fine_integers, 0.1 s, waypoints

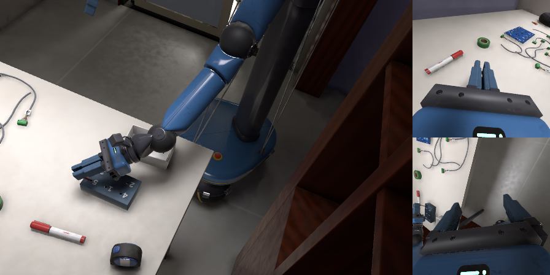R 612 -19 201, 41 28 -87, -10 -93 -35, 94. L 699 514 85, 93 7 -35, 8 -100 0, 8. Camera 654 1027 884, -30 -55 -78, -95 28 17
61188,-1917,20113,-27433,2459,-5697,9400,69892,51430,8534,-25426,-979,-17668,776

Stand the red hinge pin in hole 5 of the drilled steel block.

61146,-1926,20167,-27429,2457,-5703,9400,69689,51395,8190,-25346,-987,-17795,569
